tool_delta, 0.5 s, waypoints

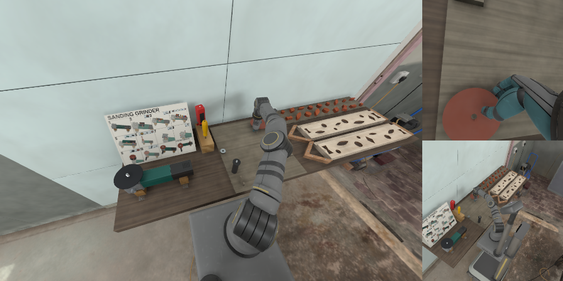R 303 638 669, 34 69 64, -32 72 -61, 17, tips 13 25 104, 18 54 105, 4 54 105. Base. Camera 675, 0 76 65, 100 0 0

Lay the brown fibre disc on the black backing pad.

R501501489545500500483t500510500i500489500m500488500 B500500500
